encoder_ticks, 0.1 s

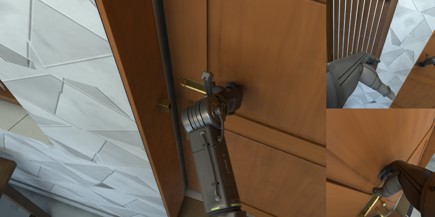R joints 3 121 -3 75 87 -62 130, 478 -682 1417, 80 -10 -58, -36 -87 -34, 29, tips 13 18 105, 18 60 106, 3 59 105, -10 60 102, -23 62 92. L joints 97 54 -46 104 -65 62 -118, 437 101 1535, -19 -86 -48, -94 30 -17, 81, tips 13 10 103, 18 -89 104, 3 -89 105, -11 -90 102, -24 -88 86. Torso joints 872. Camera 0 -397 2376, 45 -12 -89, -42 -90 -9
2080,3421,2019,2897,3035,1340,3525,29,13,18,105,18,60,106,3,59,105,-10,60,102,-23,62,92,3150,2660,1530,3236,1307,2758,704,81,13,10,103,18,-89,104,3,-89,105,-11,-90,102,-24,-88,86,872

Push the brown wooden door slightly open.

1999,3422,2068,2820,3060,1363,3487,29,13,18,105,18,62,106,3,59,105,-10,60,102,-23,62,92,3150,2660,1531,3237,1308,2758,704,81,13,10,103,18,-89,104,3,-89,105,-11,-90,102,-24,-88,86,872
